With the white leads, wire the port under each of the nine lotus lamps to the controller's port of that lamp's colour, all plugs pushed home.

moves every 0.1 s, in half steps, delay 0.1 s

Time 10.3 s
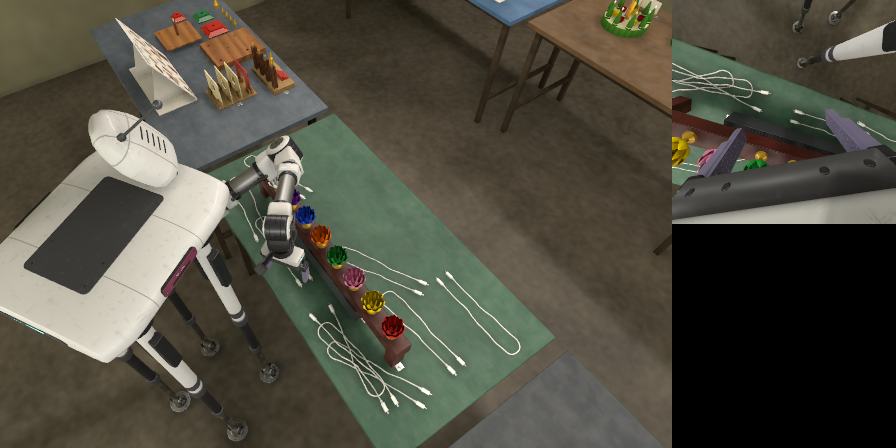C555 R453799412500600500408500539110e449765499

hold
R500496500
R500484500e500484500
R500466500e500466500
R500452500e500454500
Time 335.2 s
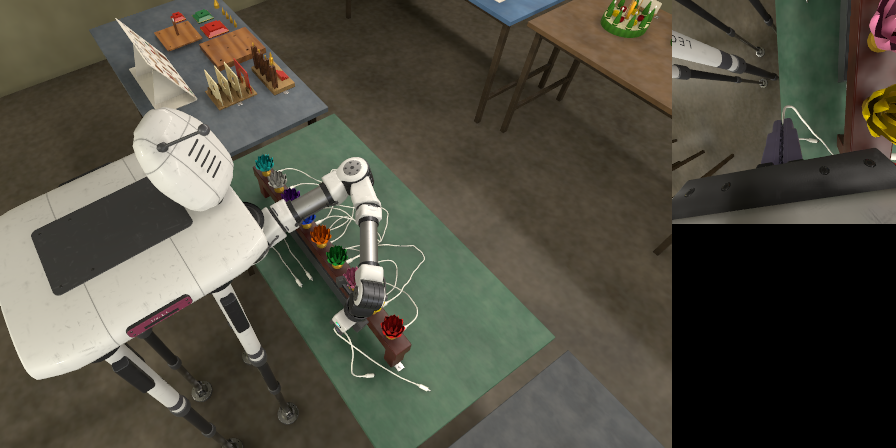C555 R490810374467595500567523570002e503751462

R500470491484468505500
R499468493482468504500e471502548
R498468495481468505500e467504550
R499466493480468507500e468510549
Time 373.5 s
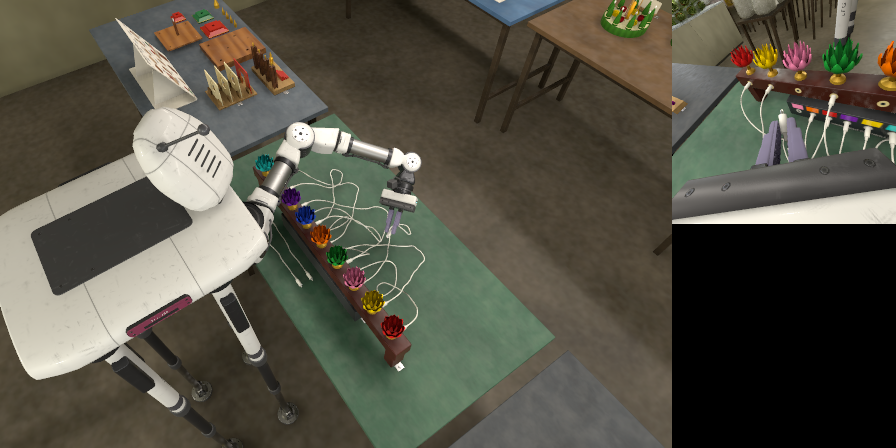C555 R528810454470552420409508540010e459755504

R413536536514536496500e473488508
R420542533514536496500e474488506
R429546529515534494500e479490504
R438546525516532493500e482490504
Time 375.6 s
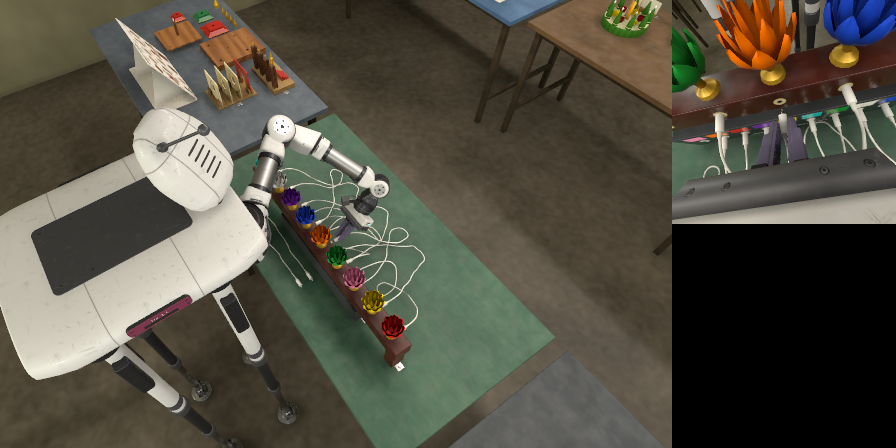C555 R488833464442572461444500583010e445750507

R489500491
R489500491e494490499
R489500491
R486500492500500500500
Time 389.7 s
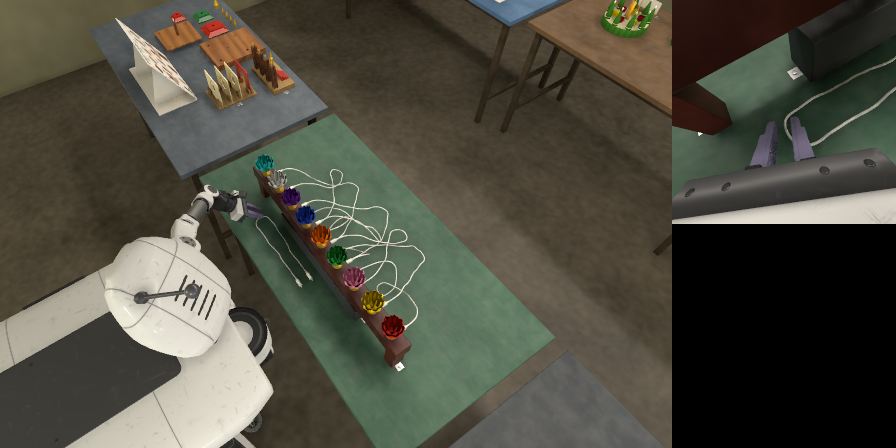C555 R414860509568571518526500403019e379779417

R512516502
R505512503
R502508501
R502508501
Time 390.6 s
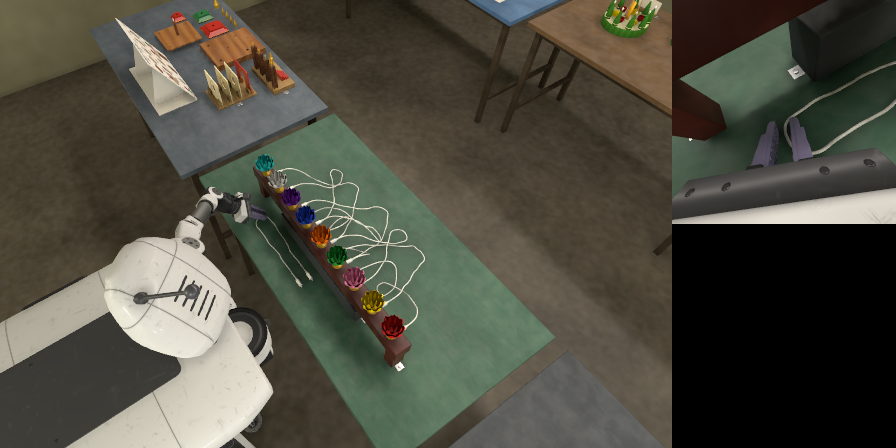C555 R416863509568571518526500403010e381782418

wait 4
R500502500
hold
hold
hold
R502502501500500500528
hold
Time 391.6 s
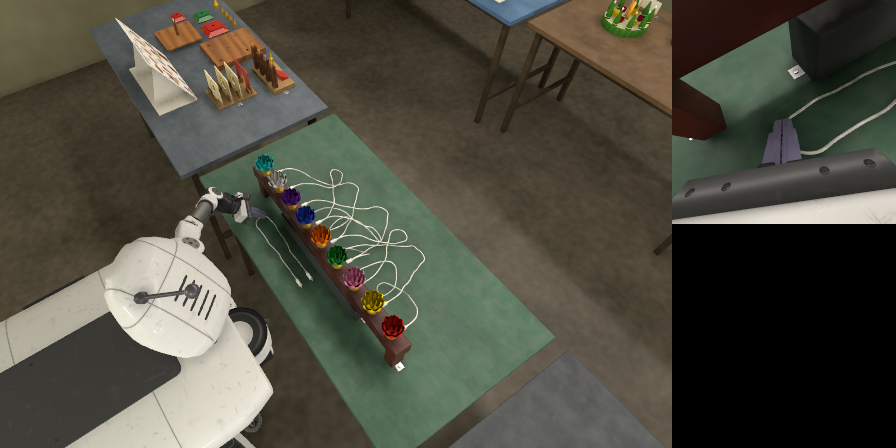C555 R416863509568571518526500403000e381782418

hold
R500502500
hold
hold
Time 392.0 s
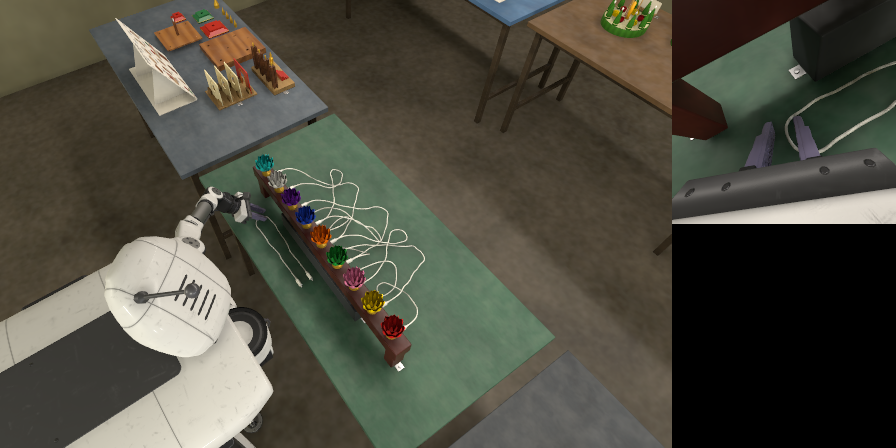C555 R416863510568571519526500403028e381782418

R501500498
R499498497
R497494498
R490486497
R484484496
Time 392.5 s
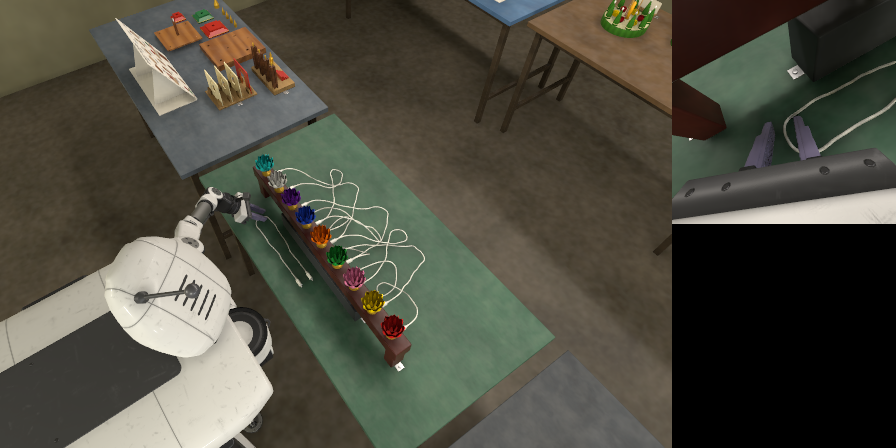C555 R415862509568571518526500403028e381781417

R481486496
R484492496
R488496498
R492498498
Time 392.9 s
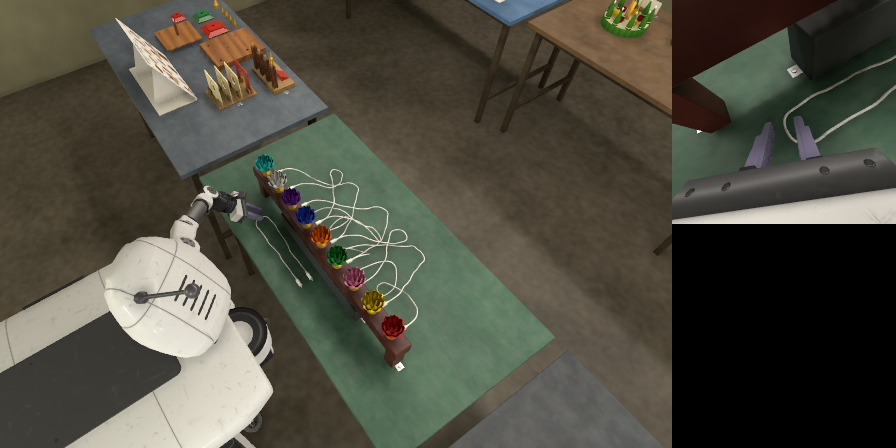C555 R412860508568571518526500403028e378780416

R496498500
hold
hold
R506504501500500500492
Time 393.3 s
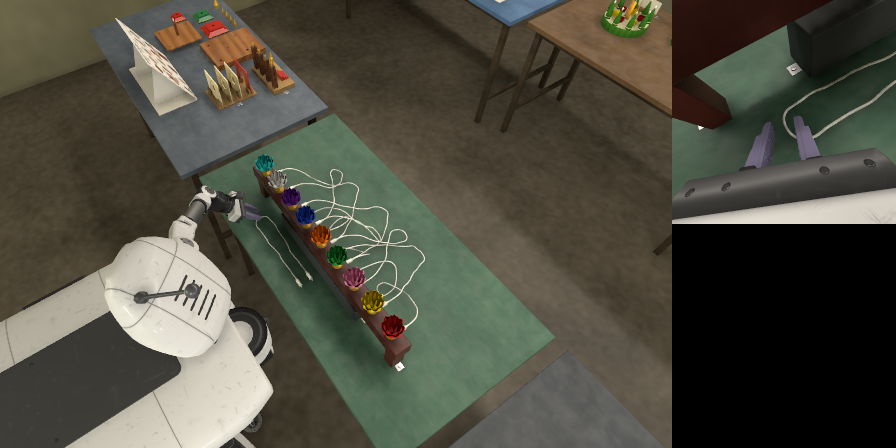C555 R411859508568571518526500403028e378779416

R512508502500504500500
R520516505500508500500
R524520507500510500500
R520520505500508500500
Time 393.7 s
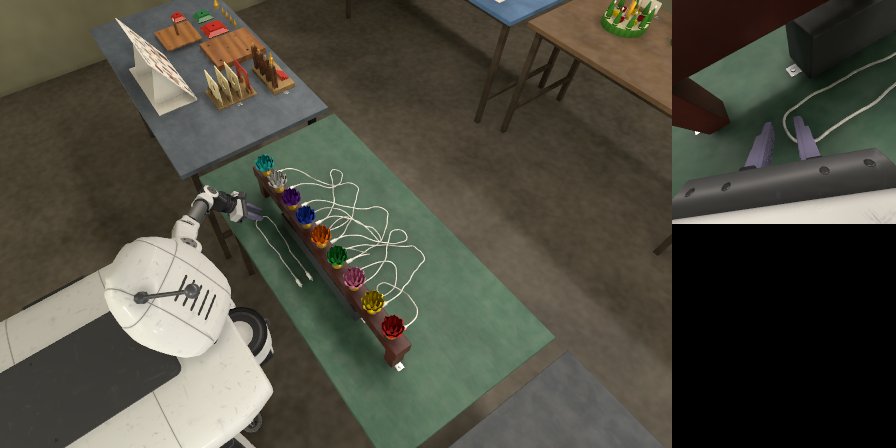C555 R413861508569571516523500403028e380781417

R512516502
R506512501
R506514501
R506514501500500500480
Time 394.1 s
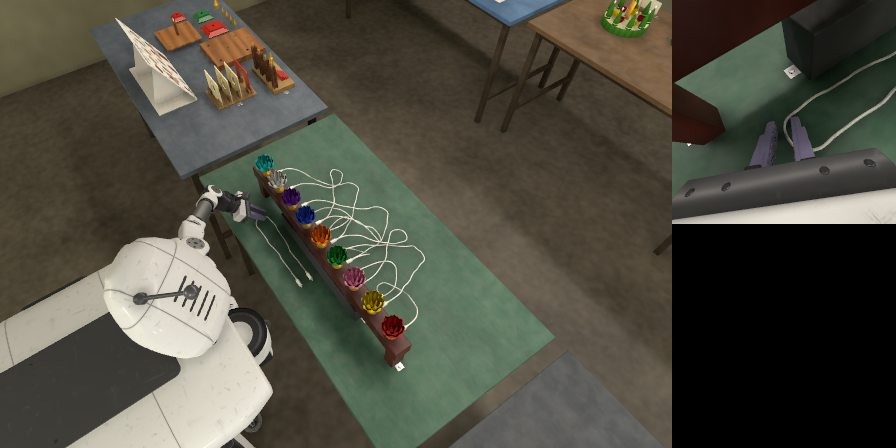C555 R415863509569571514520500402020e384785419

hold
hold
hold
hold
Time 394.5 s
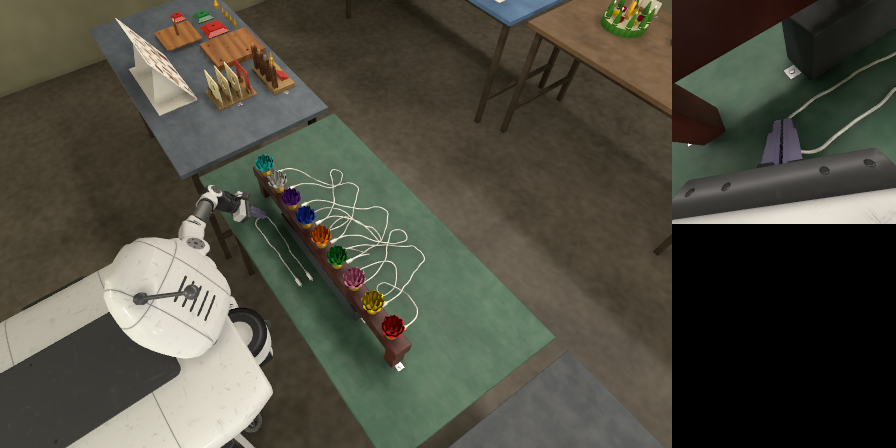C555 R415863509570570514520500402001e384785419

hold
R507508499
R507498499
R505480498
R500460500499500497500
R497444498498500495500
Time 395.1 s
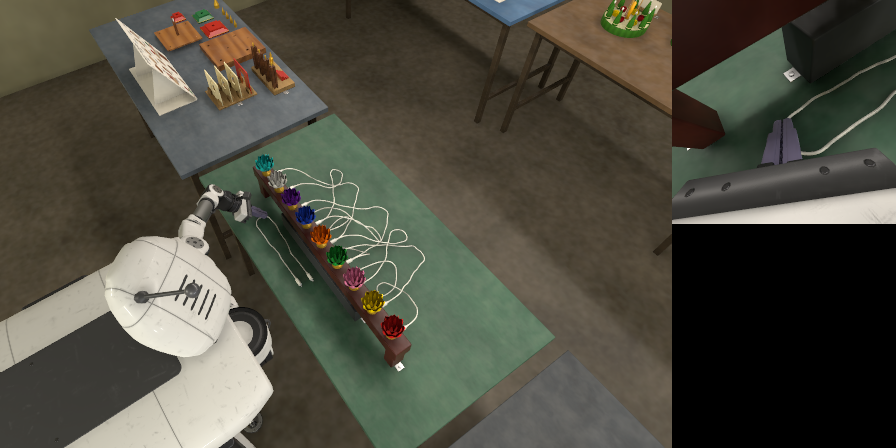C555 R417861509569571514519500402001e383783419

R497442498497500494500
R498446499498502492500
R499458497499502493500e493482496
R497472496498500495500e495484497
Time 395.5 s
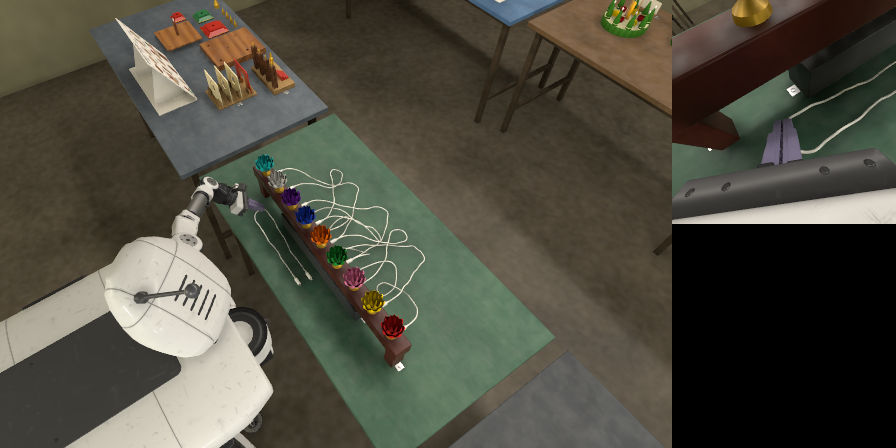C555 R416849509573568512519497402001e381777418

R498482499
R500492500499500497500
hold
hold
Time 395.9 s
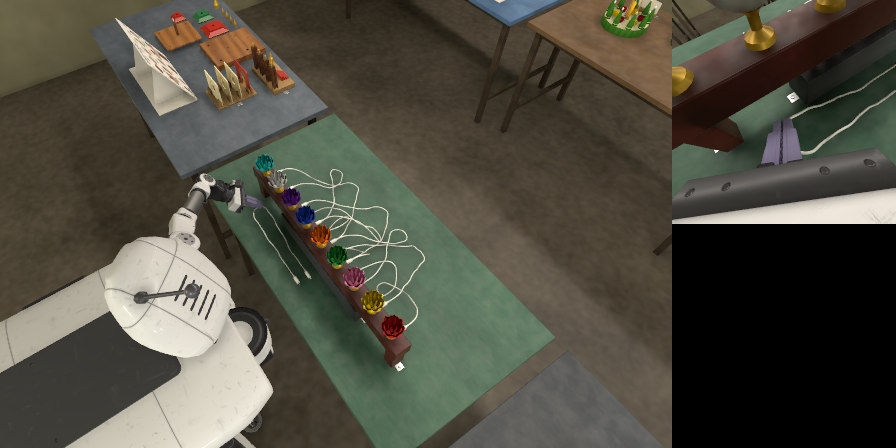C555 R416845508574566512519496402001e380775417

hold
hold
hold
R500502500
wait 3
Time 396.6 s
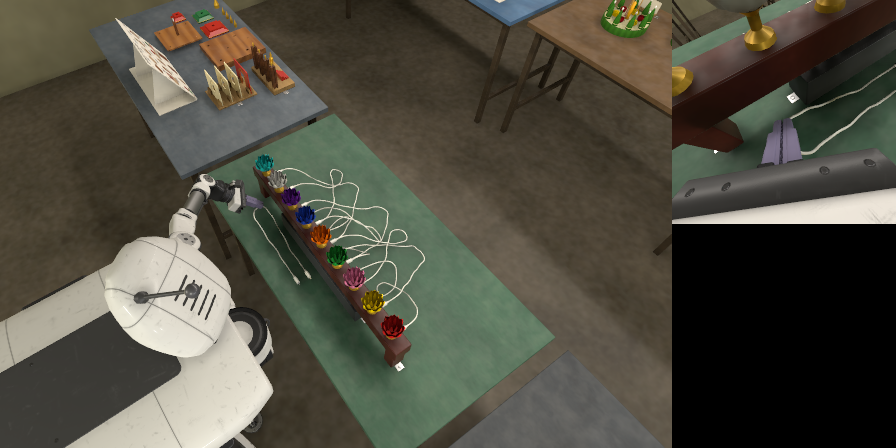C555 R416845508575565512519496402001e380775417

R500490500499500497500
R498476499498500495500
R497458496497502489500
R497442494495502484500
R495424493495502476500
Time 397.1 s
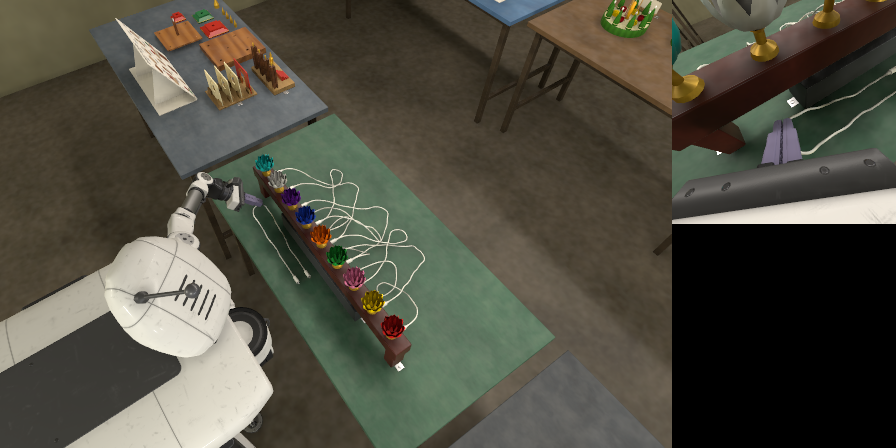C555 R415839508579561510518494402001e379774417

R491410491493504471500
R491410491494504467500
R493414492493504464500
R494420490494504462500e507512504
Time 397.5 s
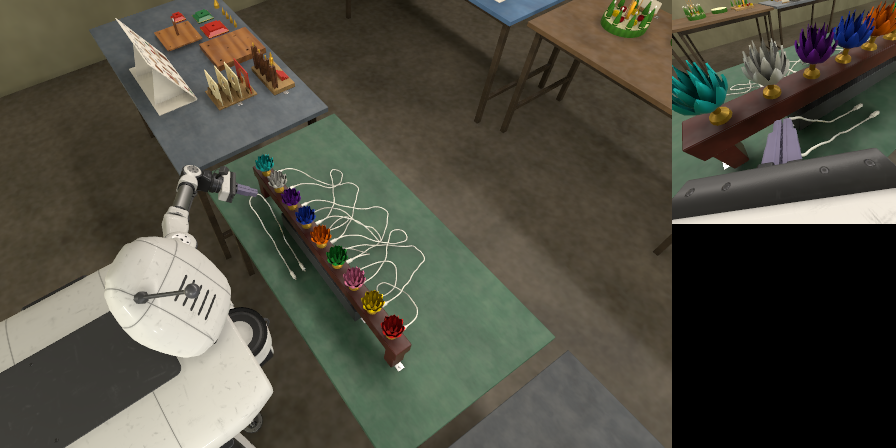C555 R414820506590543507514486402001e379775416

R496422491496504463500e508508502
R495422493497502464500
R497424494497502464500
R497428494497504464500
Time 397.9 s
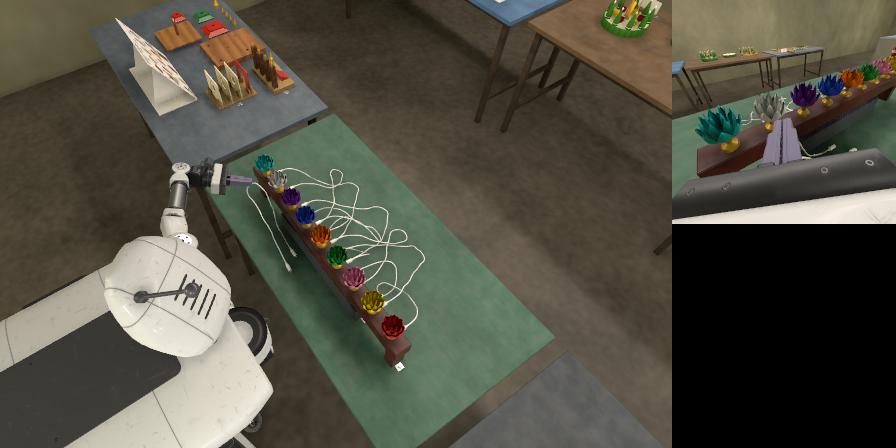C555 R413805505598520504508481402001e379776417

R498426495499504465500
R501428494500502468500
R501428494502502469500
R500430496502502471500
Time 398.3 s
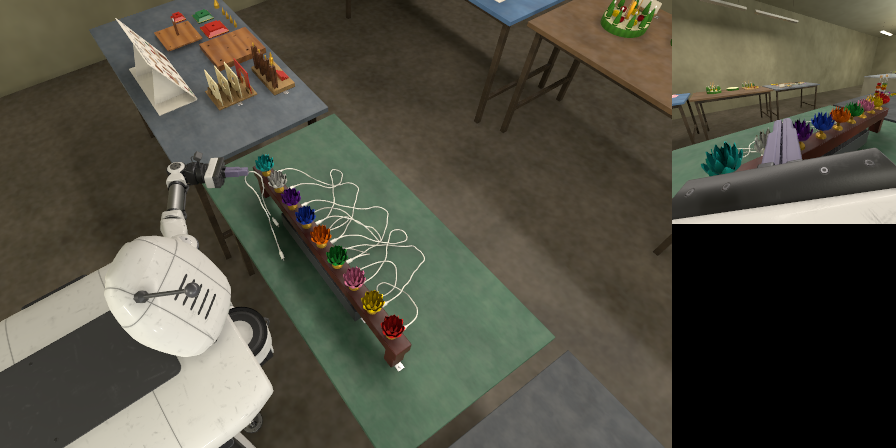C555 R413787503600492502500479402001e379779416

R504432497502502476500
R506434497505502480500e494486499
R506436497505502482500
R506442497506502485500
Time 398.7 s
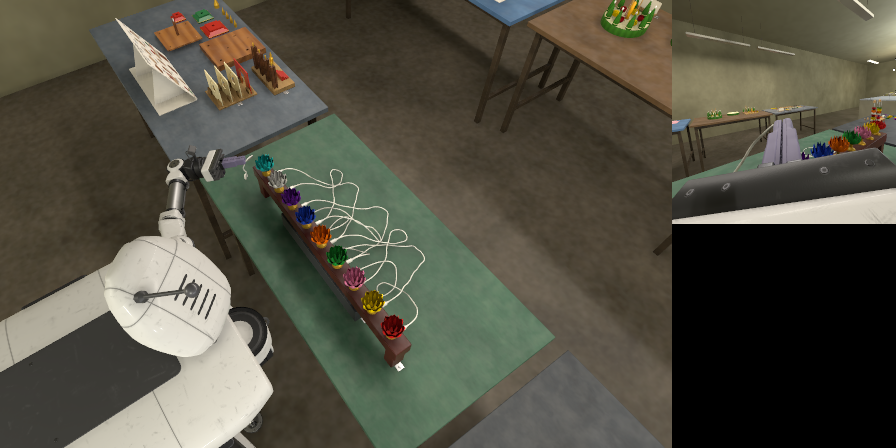C555 R414774503597477500496482402001e378778416

R505450498505502487500
R503466499503502490500
R503478499
R503488499501500498500
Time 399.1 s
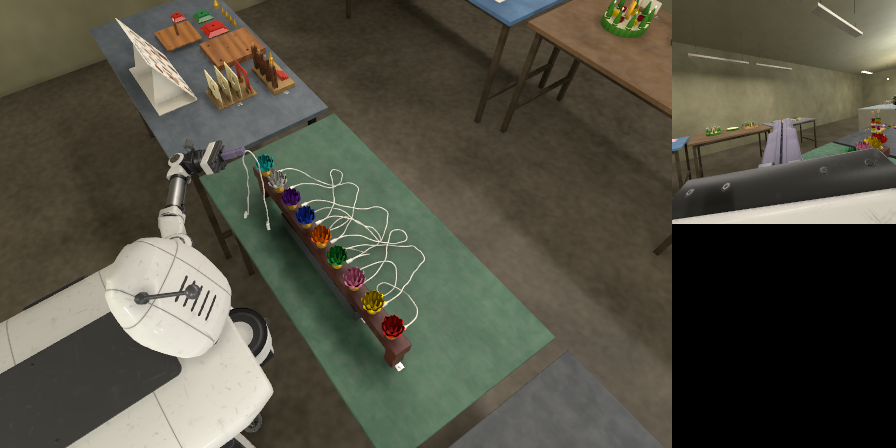C555 R415763502595468498493486401001e378776416

hold
hold
hold
hold
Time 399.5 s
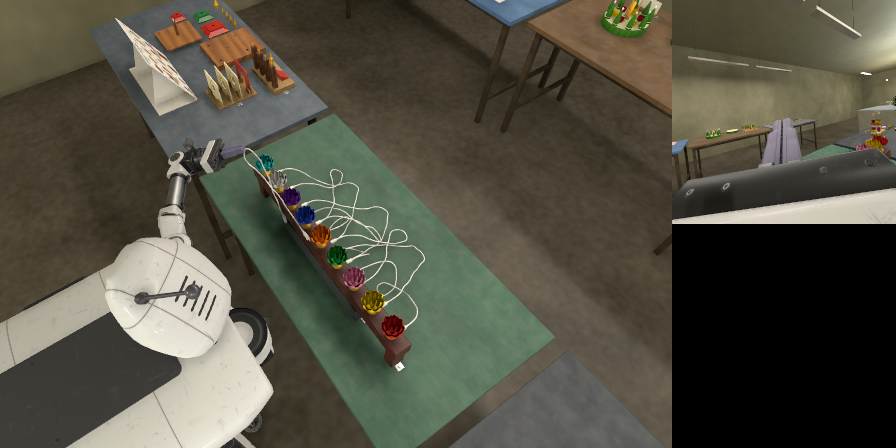C555 R415762502595467497493487401001e378775416

hold
hold
hold
hold
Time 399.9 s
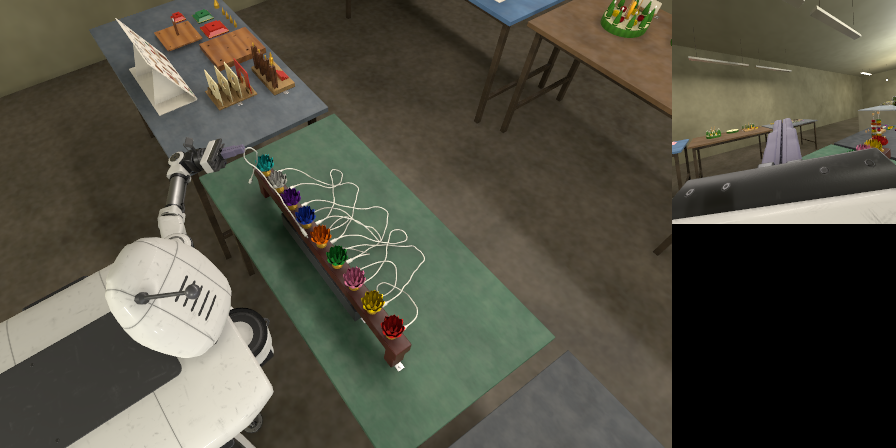C555 R415762502595467498493487401001e378776416

hold
hold
hold
hold
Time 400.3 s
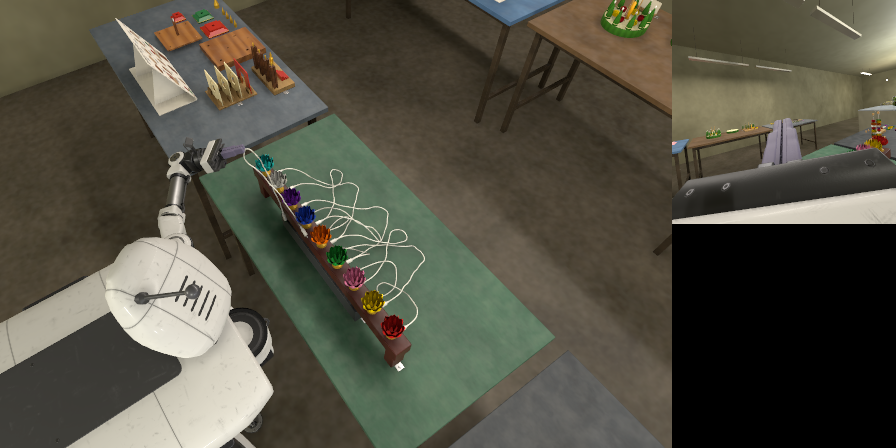C555 R415762502595467498493487401001e378776416

hold
hold
hold
hold
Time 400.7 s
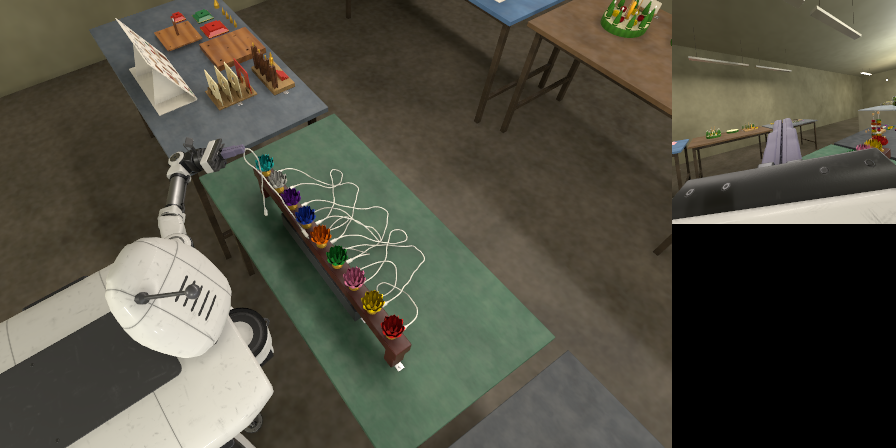C555 R415762502595467498493487401001e378776416

hold
hold
hold
hold
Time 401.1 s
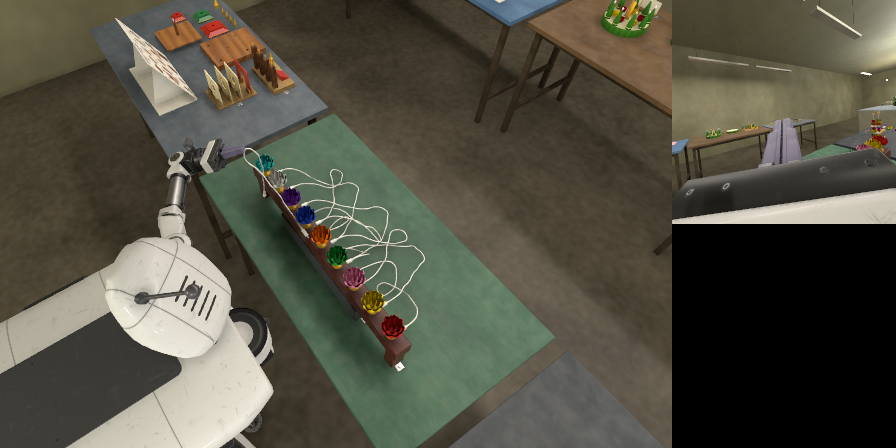C555 R415762502595467498493487401001e378776416

hold
hold
hold
hold
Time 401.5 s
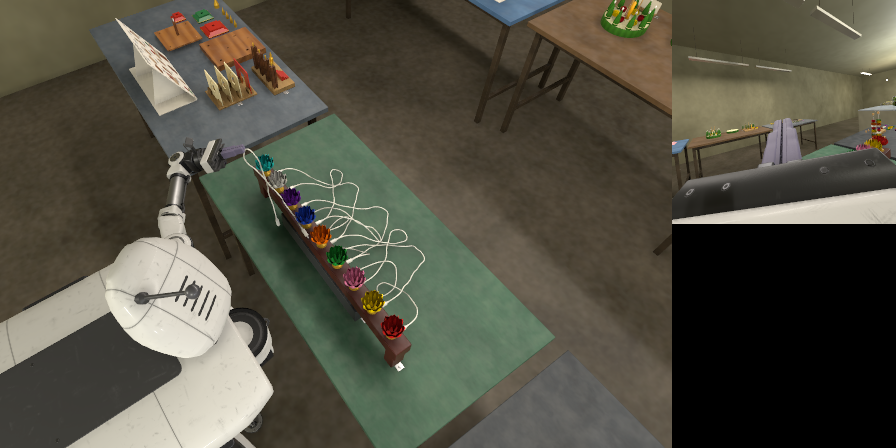C555 R415762502595467498493487401001e378776416

hold
hold
hold
hold
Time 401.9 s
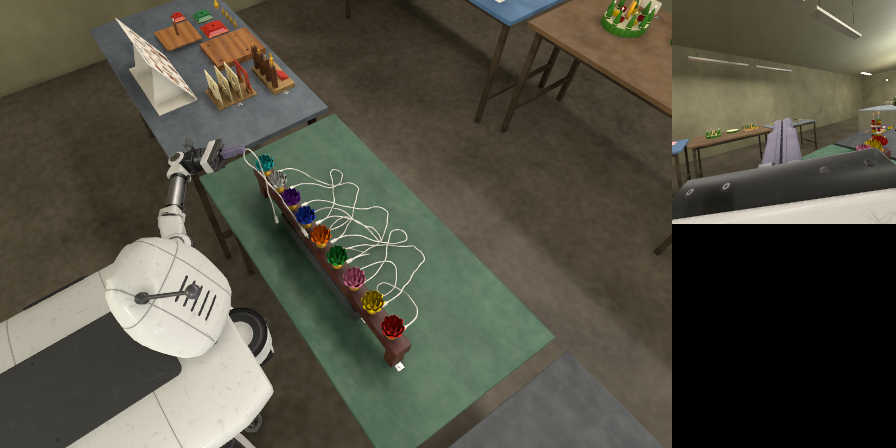C555 R415762502595467498493487401001e378776416

hold
hold
hold
hold
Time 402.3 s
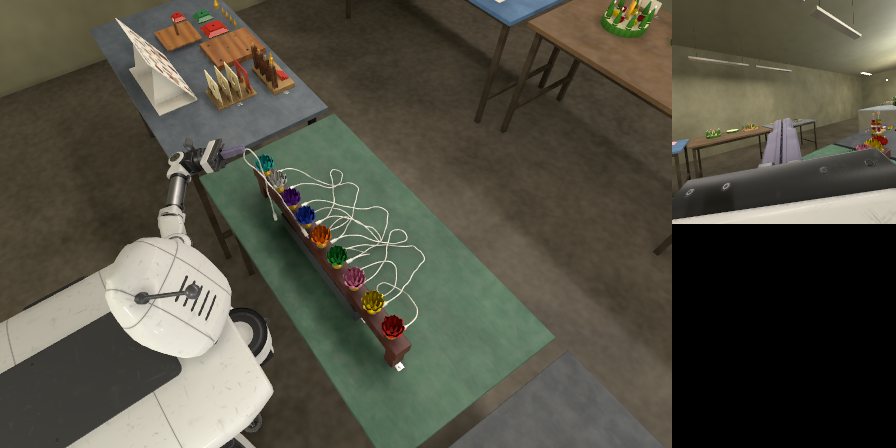C555 R415762502595467498493487401001e378776416

hold
hold
hold
hold
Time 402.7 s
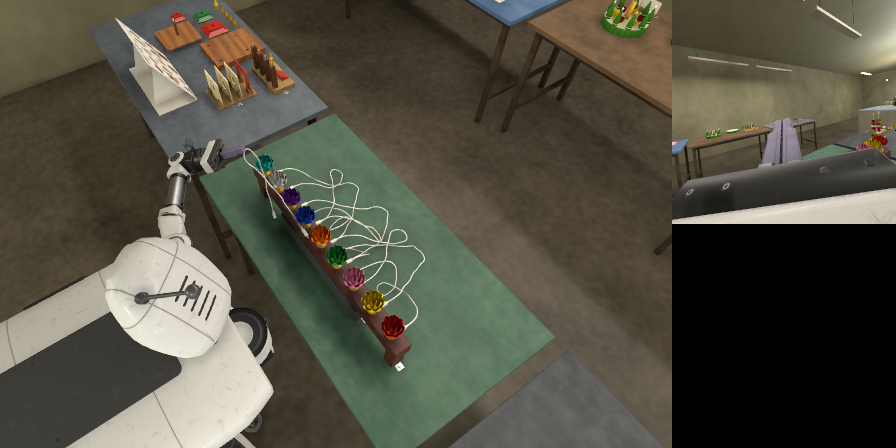C555 R415762502595467498493487401001e378776416

hold
hold
hold
hold
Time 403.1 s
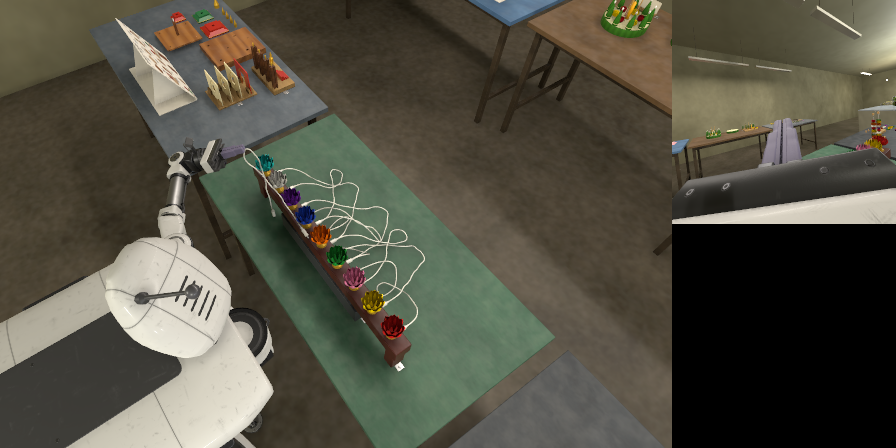C555 R415762502595467498493487401001e378776416

hold
hold
hold
hold
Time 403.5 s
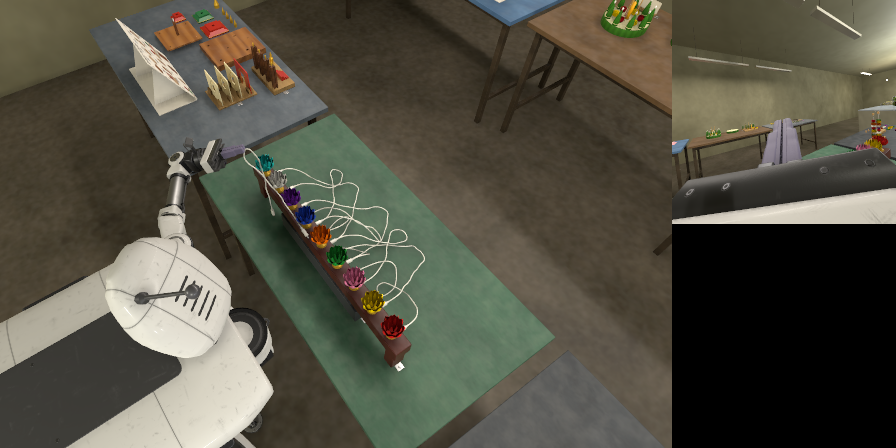C555 R415762502595467498493487401001e378776416

hold
hold
hold
hold
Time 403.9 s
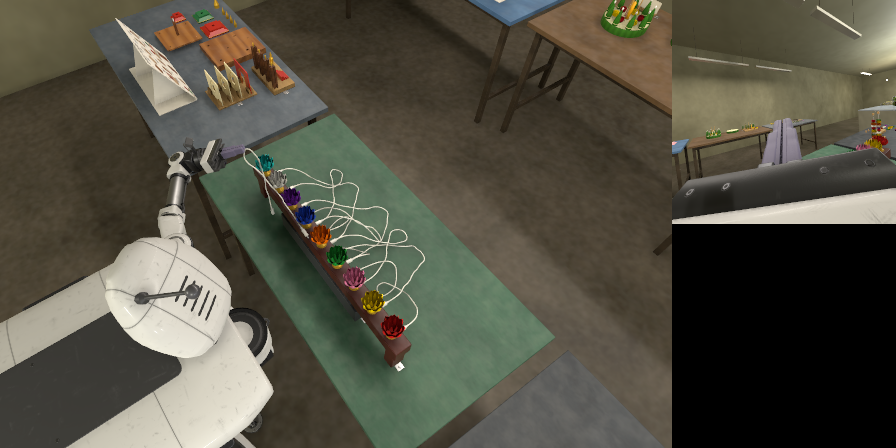C555 R415762502595467498493487401001e378776416

hold
hold
hold
hold
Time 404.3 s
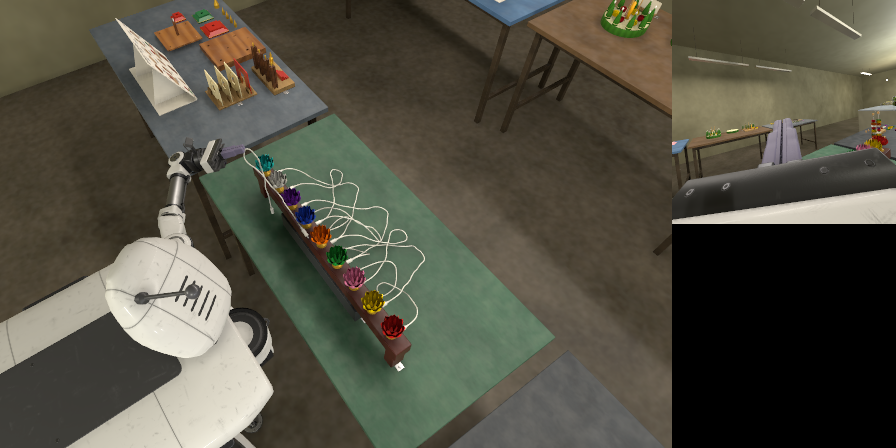C555 R415762502595467498493487401001e378776416

hold
hold
hold
hold
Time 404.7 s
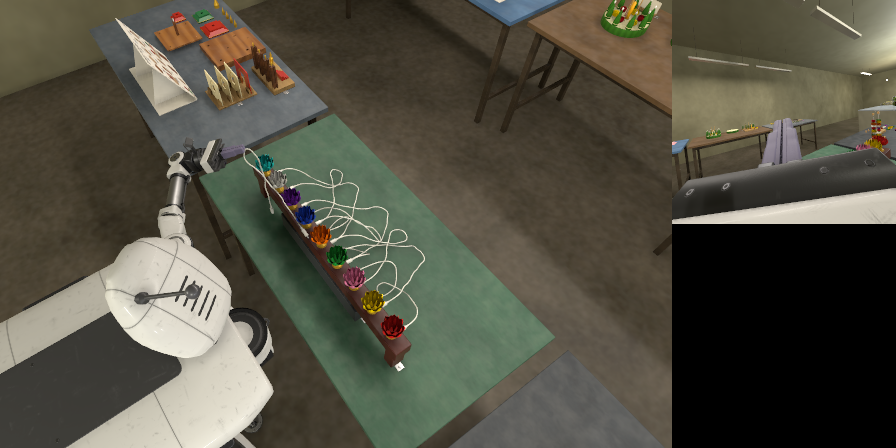C555 R415762502595467498493487401001e378776416

hold
hold
hold
hold
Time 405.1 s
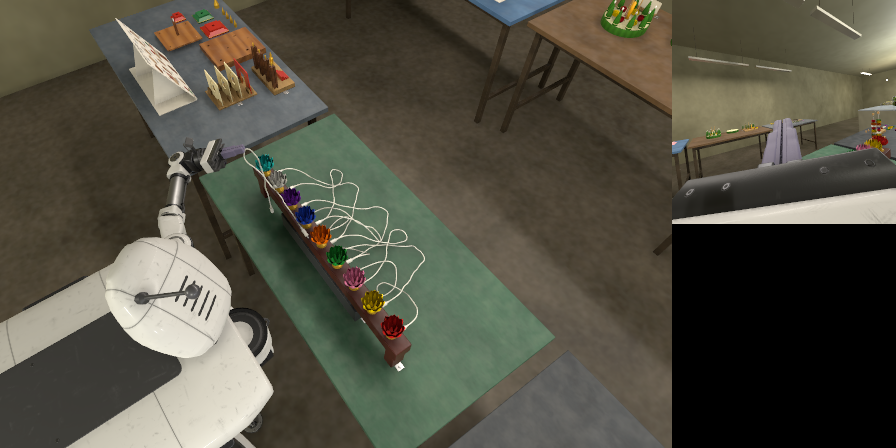C555 R415762502595467498493487401001e378776416

hold
R500488500502500497500
R503474499505500496500
R507454499507502492500
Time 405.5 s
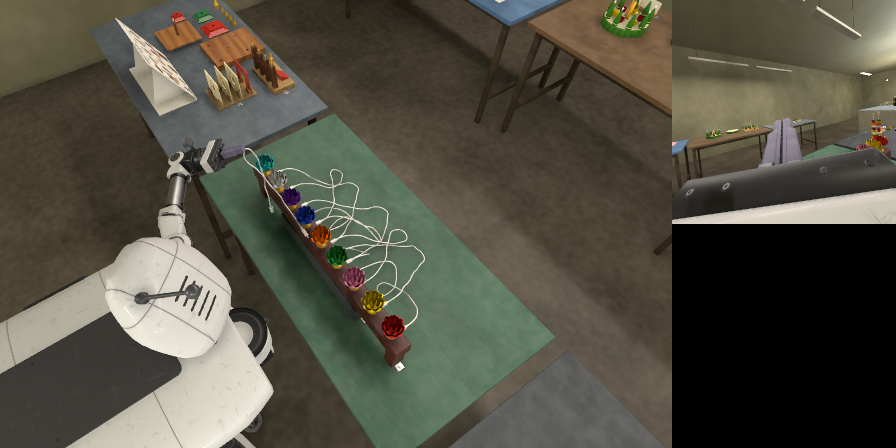C555 R415761502594467497493487401001e378775416

R510436499509504489500
R514418499511504488500
R517404498516504488500e528460516
R521398496518504489500
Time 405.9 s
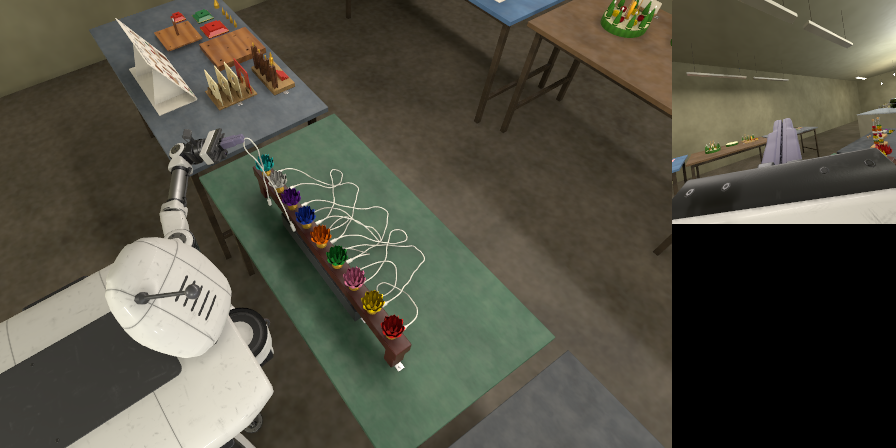C555 R417748502592461493490494401001e381772418

R525398493517506491500
R534404492515506494500
R548410488515506497500
R562422484513508498500
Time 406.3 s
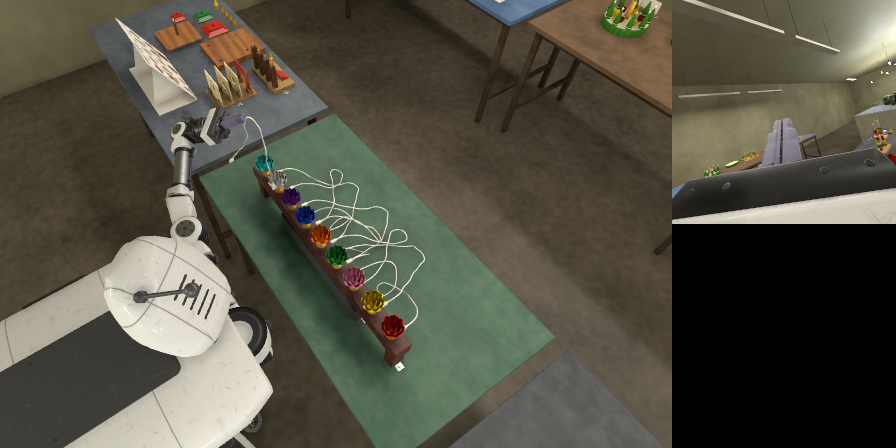C555 R423727501589457484486507401001e389763423

R574436482513508498500
R585452479512510500500
R592464476508510502500e515472502
R595478473505512503500
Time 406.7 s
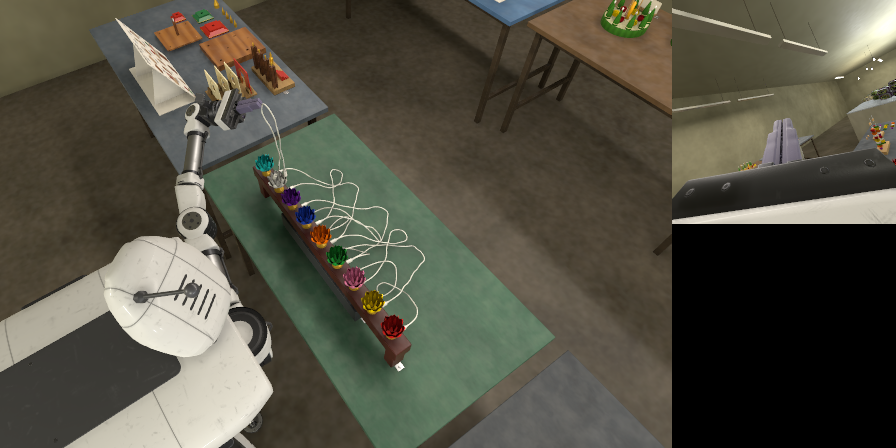C555 R439713497587459475480517404001e395756425

R598490473504512505500
R598496473502512505500
R594496472499512506500
R585496472496512507500
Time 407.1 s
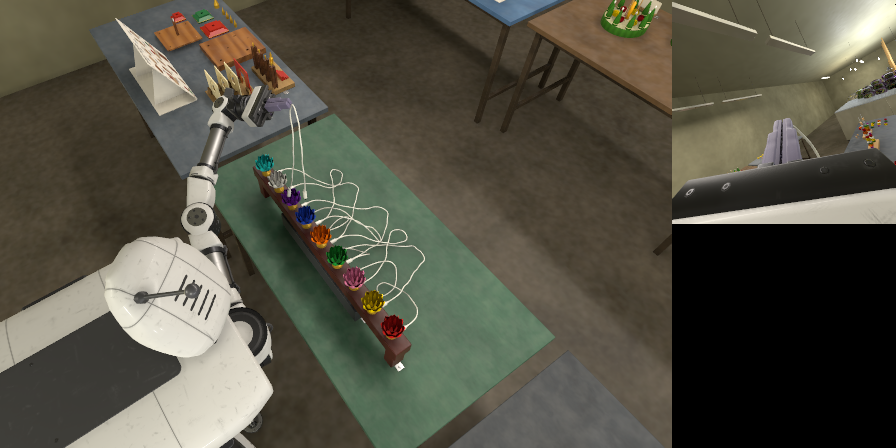C555 R460709492586462465471519406001e399752425

R574496475496512507500e523486504
R559498480496508507500e519484504
R547498483497506505500e512490502
R530498487498504503500e508494502
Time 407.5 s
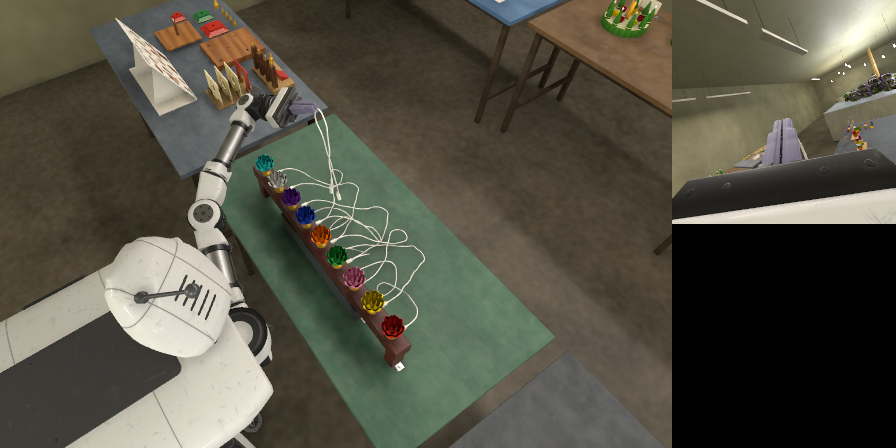C555 R476709487585466459462515409001e403750426

R520498493498504503500e509494500
R511500497
hold
hold
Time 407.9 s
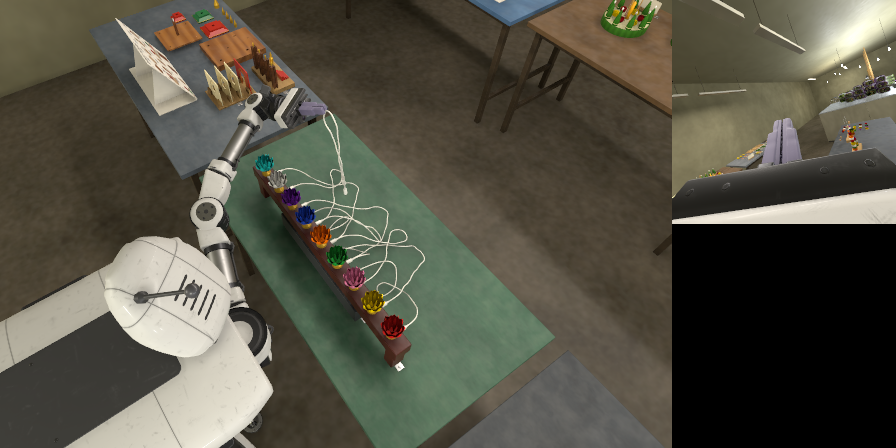C555 R481708485584467457459513410001e405749427

hold
hold
hold
hold
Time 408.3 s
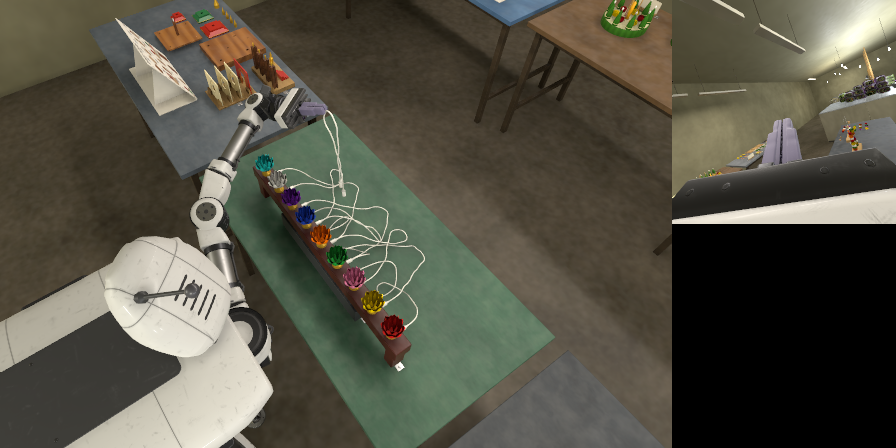C555 R481708485584467457459513410001e405749427

hold
B505500500
B517500500
B532499500
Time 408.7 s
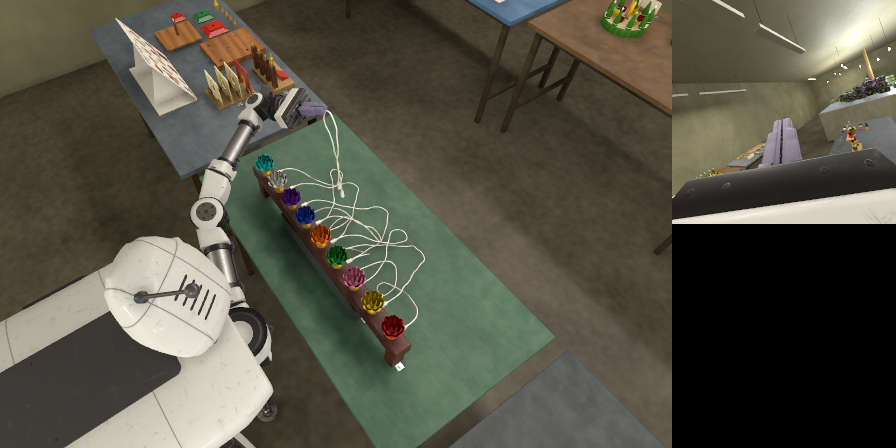C555 R481708485584467457459513410001e405749427

B546499500
B554499501
B555499501
B550499500
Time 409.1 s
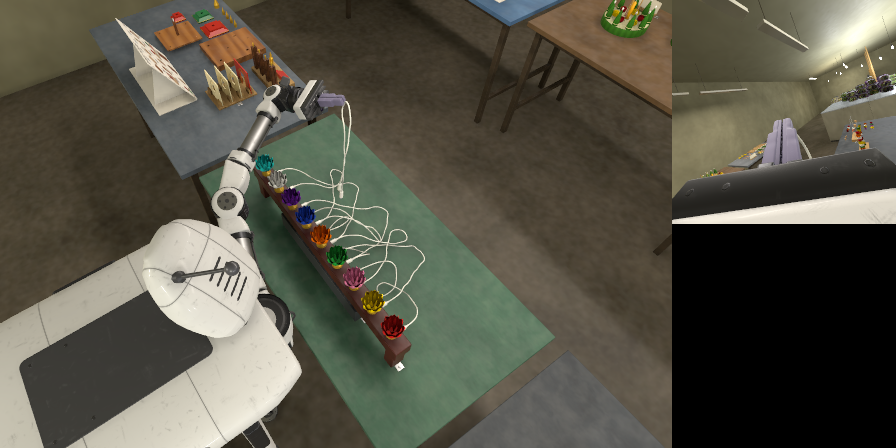C555 R496708495584467458459513409001e420749437

B540499500
B526499500
hold
hold
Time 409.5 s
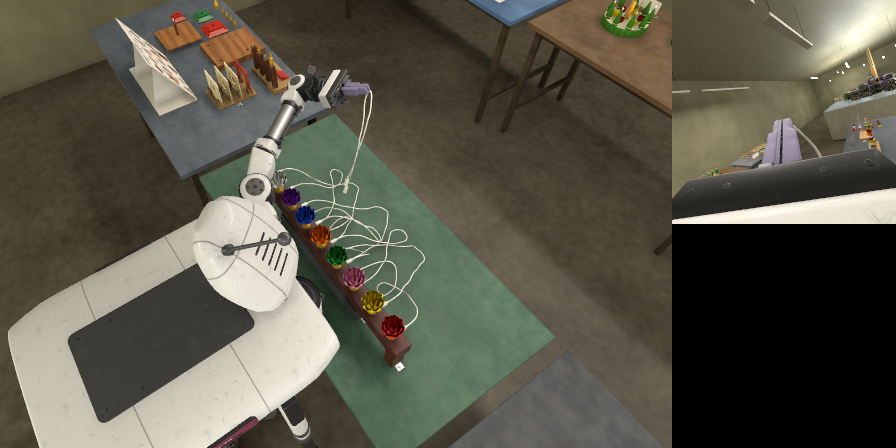C555 R512709506584467458459512410001e435749447

B500500500
hold
hold
hold
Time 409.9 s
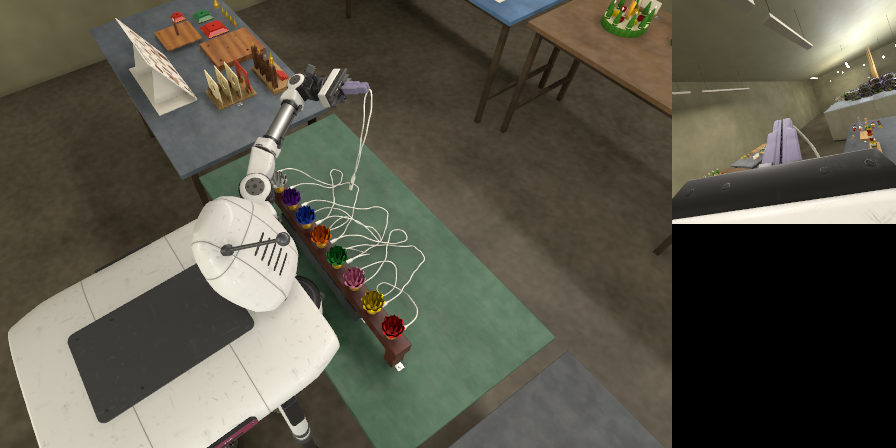C555 R511708506584467458460513409001e435749447

hold
hold
hold
hold
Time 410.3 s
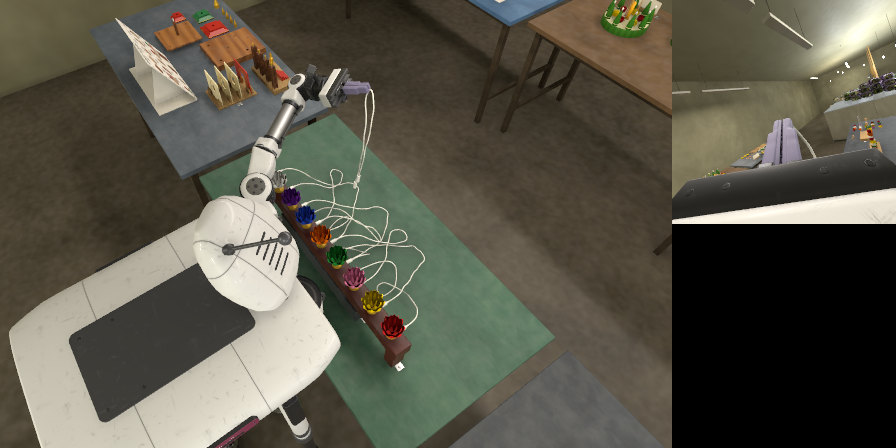C555 R511708506584467458459513409001e435749447

hold
hold
hold
hold
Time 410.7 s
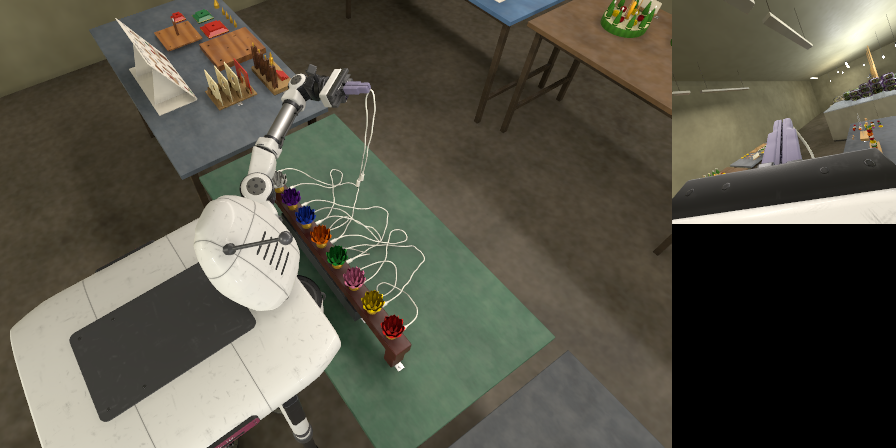C555 R511708506584467458459513409001e435749447

hold
hold
hold
hold
